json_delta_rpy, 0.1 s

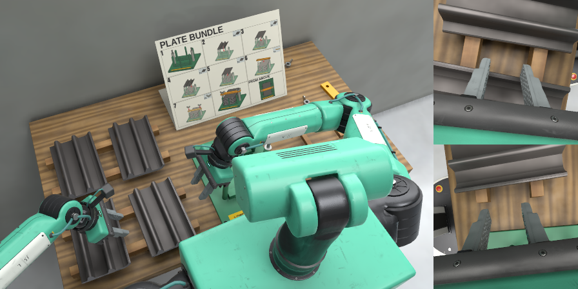R 396 18 124, -2 45 -89, 100 3 -1, 41. L 404 245 74, 0 -51 -86, -100 1 0, 41. Base. Camera -77 217 1100, 50 -26 -83, -42 -91 3

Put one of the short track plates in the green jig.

{"right": {"position": {"x": 0.1, "y": 4.3, "z": -9.9}, "rotation": {"roll": -0.2, "pitch": 0.2, "yaw": -0.5}}}
